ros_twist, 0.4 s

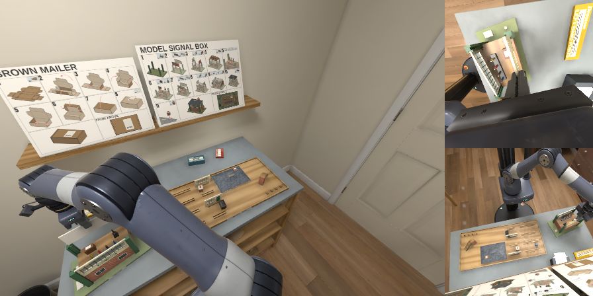R 505 375 190, 0 0 -100, 98 18 0, 3. Base. Camera 16 112 755, 68 -39 -62, -50 -87 0

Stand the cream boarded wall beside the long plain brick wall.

twist: {linear: {x: 0.002, y: -0.007, z: -0.001}, angular: {x: 0.10, y: 0.03, z: 0.00}}
gripper: {position: 0.000}
cmd_vel: {linear: {x: 0.000, y: 0.000}, angular: {z: 0.000}}
